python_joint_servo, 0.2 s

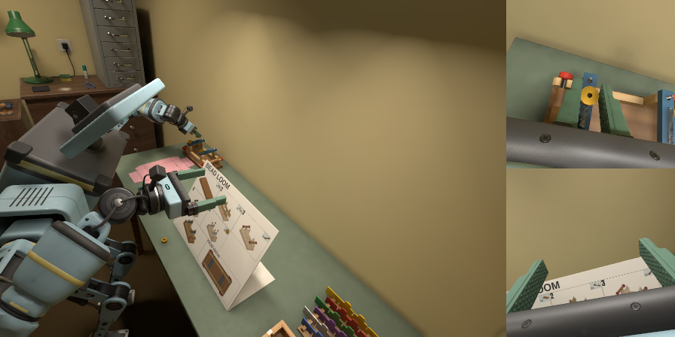R joints 33 95 35 133 65 -38 -130, 505 -313 383, 94 35 -7, 35 -94 -3, 110. L joints 128 86 -84 127 -125 83 70, 507 474 138, 61 34 -72, 48 -88 -1, 21. Torso joints 298. Base. Camera 459 -808 770, 25 80 -55, 97 -23 11
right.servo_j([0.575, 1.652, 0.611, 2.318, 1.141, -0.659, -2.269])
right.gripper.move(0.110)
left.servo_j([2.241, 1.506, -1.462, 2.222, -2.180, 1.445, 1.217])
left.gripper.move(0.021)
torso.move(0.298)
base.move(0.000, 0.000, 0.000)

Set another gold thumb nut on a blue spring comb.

right.servo_j([0.574, 1.652, 0.611, 2.317, 1.141, -0.658, -2.268])
left.servo_j([2.233, 1.492, -1.462, 2.186, -2.185, 1.429, 1.202])
left.gripper.move(0.013)
